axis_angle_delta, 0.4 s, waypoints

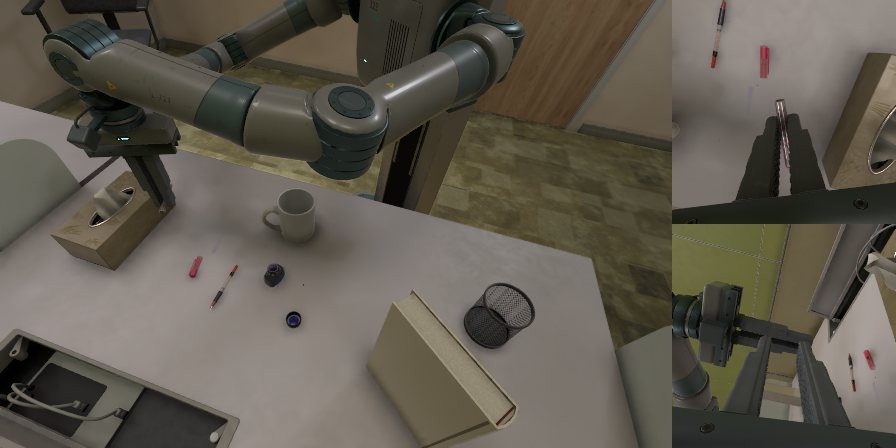R 714 -36 998, 35 94 0, 9 -3 -100, 28. L 732 103 957, -1 0 -100, 90 -44 -1, 9. Camera 718 626 1406, -39 -51 -76, -83 56 6

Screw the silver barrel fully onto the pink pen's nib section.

right position: 0.0 -0.1 0.0
left position: 1.0 -6.3 4.6; rotation: 0.02 -0.07 1.00 5.6; gripper: 0.7
